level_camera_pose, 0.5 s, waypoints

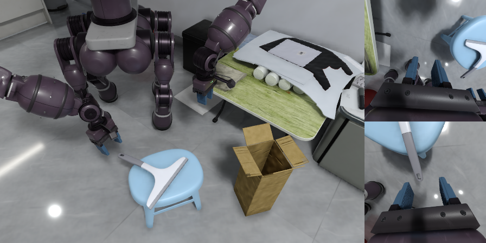R -284 747 587, 26 95 -16, -55 1 -84, 59. L 82 648 745, 5 100 -3, -57 0 -82, 32. Camera 1053, -1 72 69, 100 1 0
R429687397526595484445501416059 L521662436505600497443500418032

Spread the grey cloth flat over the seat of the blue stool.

R439693398526595484446500416059 L536660464500600500441500419029
